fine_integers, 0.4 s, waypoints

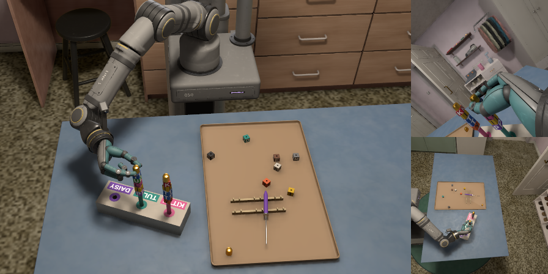R 626 -190 1014, 42 90 -5, 91 -42 0, 5, tips 13 26 104, 13 52 106, 5 36 62. Base. Camera 1356 -87 1852, -70 6 -71, 8 100 0
62563,-19007,101366,-15732,-9975,-14855,541,1298,2631,10403,1288,5217,10552,542,3646,6199,0,0,0

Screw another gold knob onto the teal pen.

62402,-18711,101537,-19627,-5544,-18706,0,1295,3436,10184,1413,4273,10211,546,3657,5783,-1,-5,-2
